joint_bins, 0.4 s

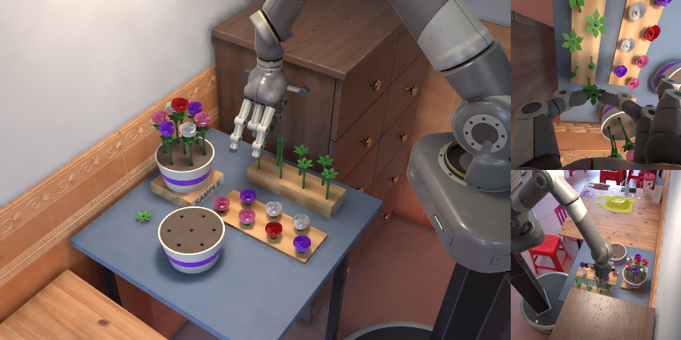R joints 43 41 -15 106 10 43 -135, 375 -426 970, 4 4 -100, 62 78 6, 21, tips 0 -26 158, 30 107 170, 0 18 160, -30 107 170. Torso joints 891. Base. Camera 574 713 1827, -11 -75 -65, -99 15 0

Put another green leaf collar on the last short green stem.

145 126 129 125 123 132 109 11 128 128 128 128 128 128 128 128 128 128 128 128 128 128 128 128
